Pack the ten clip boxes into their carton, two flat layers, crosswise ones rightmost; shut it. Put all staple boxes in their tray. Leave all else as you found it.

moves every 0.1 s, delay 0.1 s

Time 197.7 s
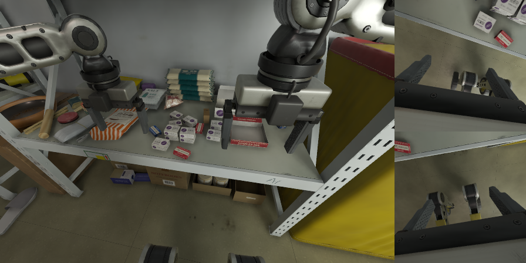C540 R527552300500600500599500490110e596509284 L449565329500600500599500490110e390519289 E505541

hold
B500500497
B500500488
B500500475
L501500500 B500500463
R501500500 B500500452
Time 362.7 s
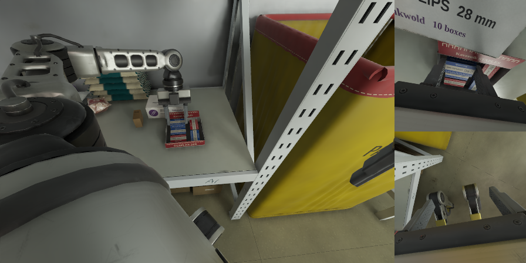C546 R568552264500600500569500428110e610509207 L481598354504595471599500513055e419533331 E547546

L500500500500500500505
hold
hold
hold
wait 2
L498487499
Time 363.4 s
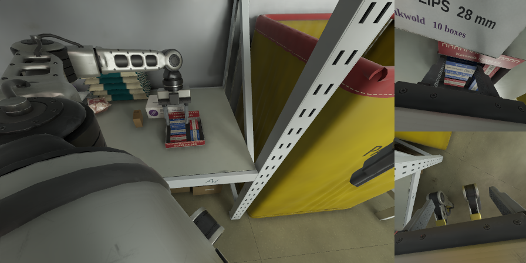C546 R568552264500600500569500428110e610509207 L481598354504595471599500513060e419533331 E547546

L494474495500501500500
L482477482500504500500
L470487469500506500503
Re500500500 L463494462500507500500e466500465
L461498460500508500500e467503461
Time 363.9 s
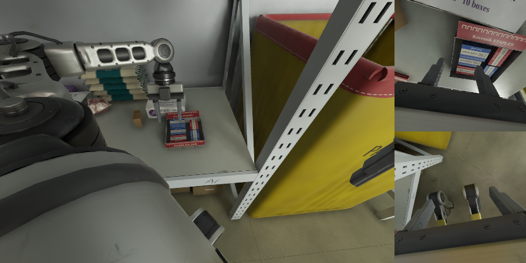C546 R568552264500600500569500428110e610509207 L473589347503596471600500507063e411531324 E547546

L461501460499508500500e469501457
L461501460499508501505e472498454
L461501460499509501500e474498450
L461501461500509500505e478498444
L461500461500508500500e482496439
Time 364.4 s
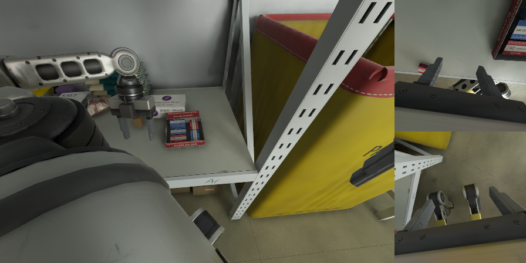C546 R568552264500600500569500428110e610509207 L452589325498596471600500492068e395531299 E547546

L462500462499507500500e488490438
L469500468499506500500e495487448
L477500477500505501500e499485461
L487500488e501488480
hold
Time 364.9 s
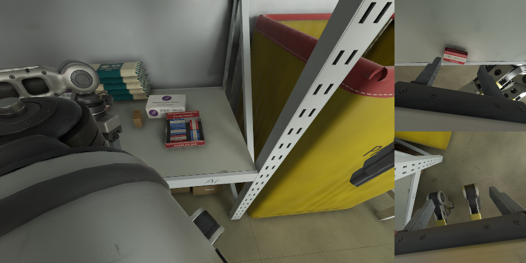C546 R568552264500600500569500428110e610509207 L434589307494596472598500479073e389526270 E547546

hold
hold
L500511500
L500521499
L500525499
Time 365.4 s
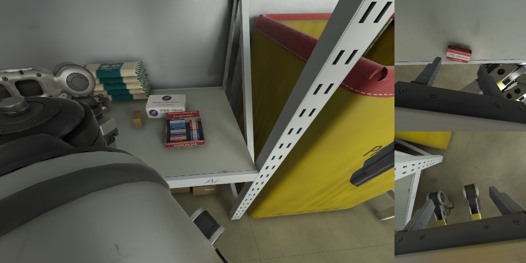C546 R568552264500600500569500428110e610509207 L433591306494596471598500479073e389524269 E547546

L501523500500501500500e499504508
L501517500e500506507
L500510501
hold
L500501500
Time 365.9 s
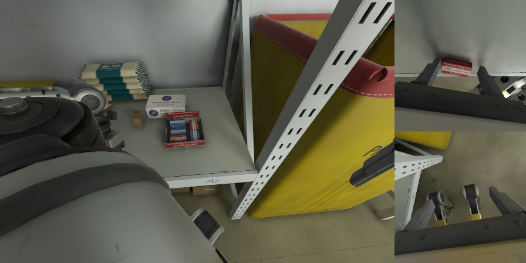C546 R568552264500600500569500428110e610509207 L433601306493596471598500478073e389526272 E547546

hold
hold
L500500500500500500494
hold
L500500500500500500494
hold
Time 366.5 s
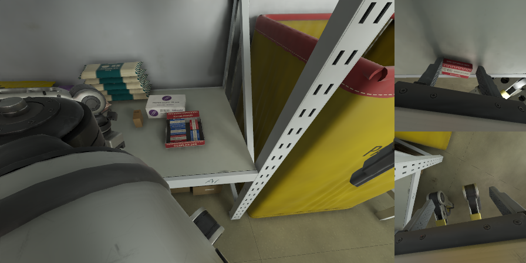C546 R568552264500600500569500428110e610509207 L433602306493596471598500478067e389526272 E547546

L500500500500500500494
hold
L500500500500500500496
hold
hold
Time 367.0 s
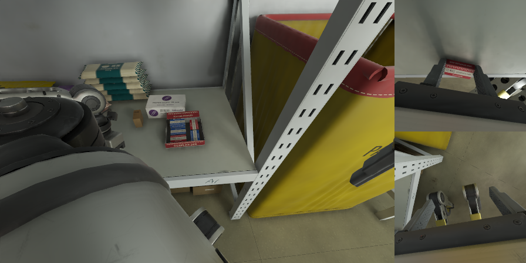C546 R568552264500600500569500428110e610509207 L433602306493596471598500478055e389526272 E547546

L508487505500498500500
L518476512500496500500
L530479520500494500500e504508538
L540489526500492500500e508512553
L545495530500491499500e514509560
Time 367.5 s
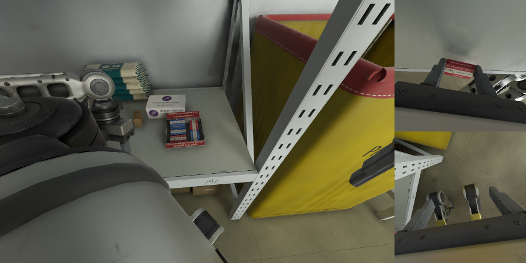C546 R568552264500600500569500428110e610509207 L443594312495596471599500485055e390528281 E547546

L546496530500491499500e521507559
L546496531500491499500e525505556
L546497530500491500500
L546496530500490500500
L545497529500491500500
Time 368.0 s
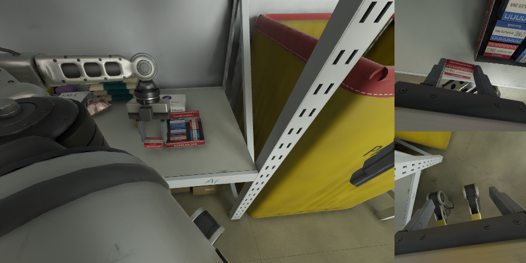C546 R568552264500600500569500428110e610509207 L468592329500595470600500502055e401531312 E547546

L537497524501493499500
L527498518501495499500
L514499510500497500500
L504500503500499500500
hold
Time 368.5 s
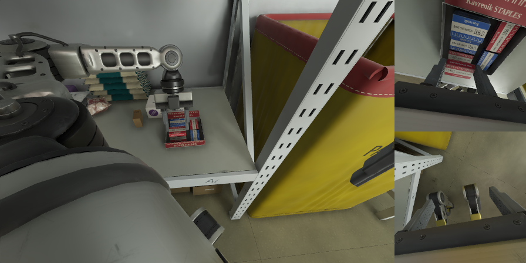C546 R568552264500600500569500428110e610509207 L483590339504595470599500513055e414532327 E547546

hold
L499510500
L499518500
L499517500
L500510500
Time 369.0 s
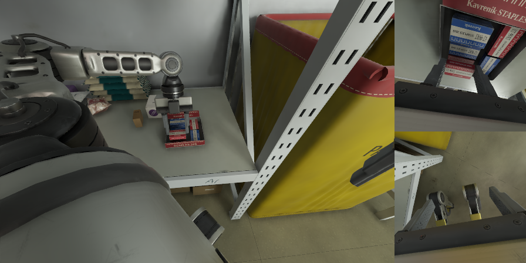C546 R568552264500600500569500428110e610509207 L483595339504595470599500513055e415532327 E547546

L500505500
hold
hold
L500500500500500500510
L500500500500500500505
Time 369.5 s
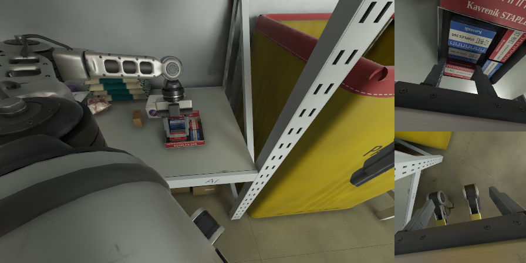C546 R568552264500600500569500428110e610509207 L482597339504595471599500512055e415532328 E547546

hold
hold
hold
hold
L500488500
L500475502502500500500
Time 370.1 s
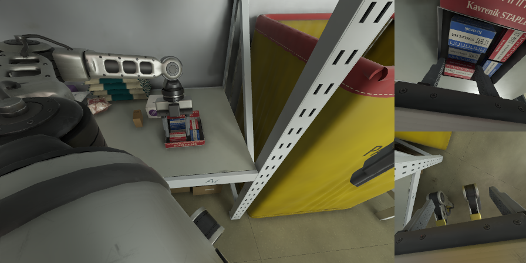C546 R568552264500600500569500428110e610509207 L482597339504595470599500512060e415532328 E547546

L502465508506500501500
L503461515510500501515
L504460520514500502500
L505463522515500502509
L505470520513500502500
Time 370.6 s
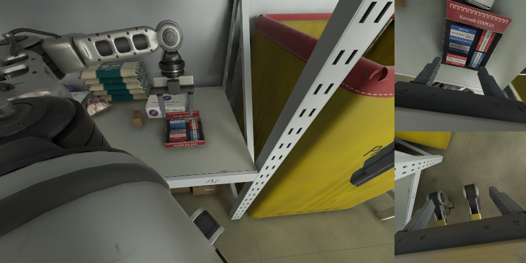C546 R568552264500600500569500428110e610509207 L484577346502599488599500513080e415531328 E547546

L503478516510500501500
L501488508506500501500
hold
L500500500
hold
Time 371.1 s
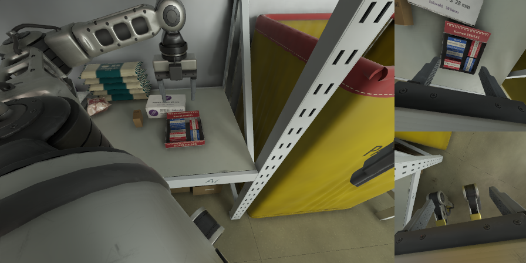C546 R568552264500600500569500428110e610509207 L485569351500600500599500513080e418530330 E547546

hold
hold
hold
hold
hold
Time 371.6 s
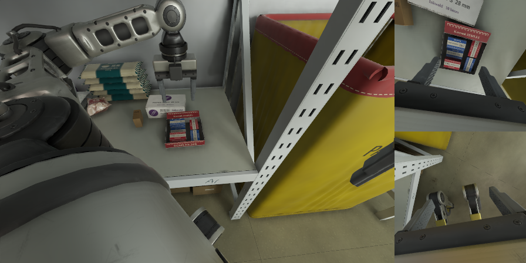C546 R568552264500600500569500428110e610509207 L485569351500600500599500512080e418530330 E547546

hold
hold
hold
hold
hold
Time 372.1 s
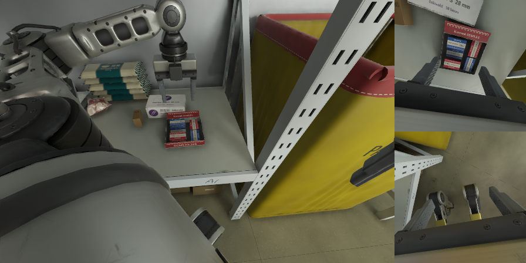C546 R568552264500600500569500428110e610509207 L485569351500600500599500512080e418530330 E547546

done
